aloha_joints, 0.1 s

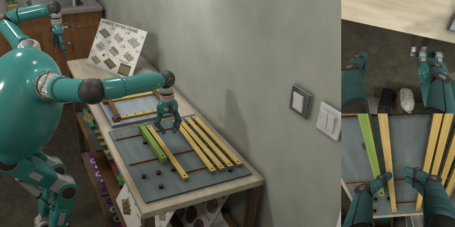R joints 80 112 -56 92 108 -83 12, 449 -550 94, 4 -1 -100, 99 -14 4, 25, tips 0 -22 146, 12 20 146, -12 20 146. L joints 124 130 -69 132 -60 103 -56, 291 404 190, 0 0 -100, 0 -100 0, 126, tips 0 75 145, 12 -74 147, -12 -74 147. Torso joints 358. Base. Camera -269 -1778 958, 45 75 -48, 86 -51 0
[2.159, 2.270, -1.208, 2.301, -1.051, 1.797, -0.982, 1.00, 0.000, 0.075, 0.145, 0.012, -0.074, 0.147, -0.012, -0.074, 0.147, 1.397, 1.963, -0.981, 1.600, 1.878, -1.442, 0.212, 0.20, 0.000, -0.022, 0.146, 0.012, 0.020, 0.146, -0.012, 0.020, 0.146, 0.358, 0.000, 0.000, 0.000]

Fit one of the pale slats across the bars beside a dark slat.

[2.159, 2.269, -1.207, 2.301, -1.051, 1.797, -0.981, 1.00, 0.000, 0.075, 0.145, 0.012, -0.074, 0.147, -0.012, -0.074, 0.147, 1.351, 2.013, -1.026, 1.484, 1.937, -1.407, 0.033, 0.20, 0.000, -0.022, 0.146, 0.012, 0.021, 0.146, -0.012, 0.020, 0.146, 0.358, 0.000, 0.000, 0.000]
